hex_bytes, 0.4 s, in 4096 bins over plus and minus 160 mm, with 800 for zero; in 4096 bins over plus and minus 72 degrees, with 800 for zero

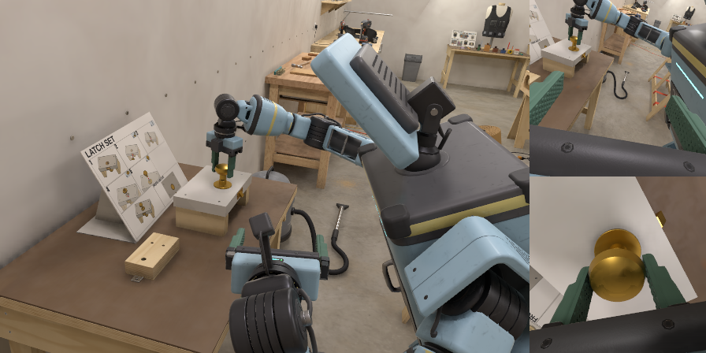R -93 562 1256, -2 100 0, 81 1 -59, 53. L 50 360 558, 10 12 99, 99 -3 -9, 110. Camera 724, 3 41 91, 100 -7 0

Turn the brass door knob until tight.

8078058017FE7FDCF7935800800800800800800000
